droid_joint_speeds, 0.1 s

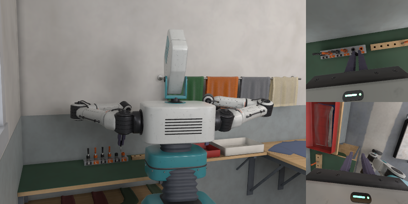R joints 112 72 -96 139 -82 92 -36, 327 -268 170, 14 -2 -99, -97 -22 -13, 34. L joints 94 45 -93 107 -108 81 -108, 537 204 124, 37 5 -93, 14 -99 0, 10. Torso joints 330. Base. Camera -1199 391 609, 97 -22 -13, -22 -98 2

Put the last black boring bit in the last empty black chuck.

[0.00, 0.00, 0.00, 0.00, 0.00, 0.00, 0.00, 0.73, -0.01, 0.09, 0.01, -0.15, 0.02, -0.06, -0.22, 1.00, 0.000, 0.000, 0.000, 0.00]
